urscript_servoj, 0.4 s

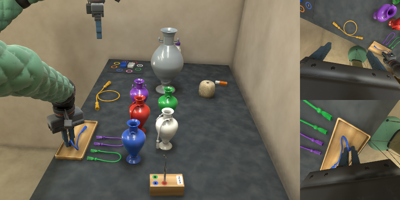R joints 129 22 -126 125 -68 56 -32, 564 7 828, 0 0 -100, -89 -46 0, 9. L joints 135 58 -111 103 -64 102 -136, 689 374 1118, 0 0 -100, 0 -100 0, 110. Torso joints 453. Camera 709 -788 1448, 15 85 -50, 99 -16 3
servoj([2.2499, 0.3761, -2.2006, 2.1858, -1.1854, 0.9755, -0.5547]) # right
rq_move(233) # right
servoj([2.3476, 1.0114, -1.9370, 1.8050, -1.1206, 1.7735, -2.3758]) # left
rq_move(0) # left
set_torso([0.453])

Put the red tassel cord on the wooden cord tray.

rq_move(192) # right
